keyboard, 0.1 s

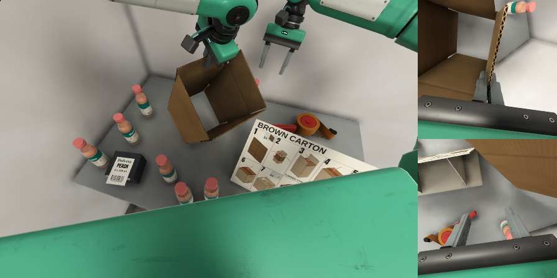R 215 389 525, -17 94 -29, -88 -1 47, 60. L -5 316 452, -24 89 39, -49 -46 74, 3. Base. Head -10 58. Camera 749, 0 85 52, 100 0 0

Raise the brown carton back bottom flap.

L> a5 r3 s1 k2 q3 l1 x3
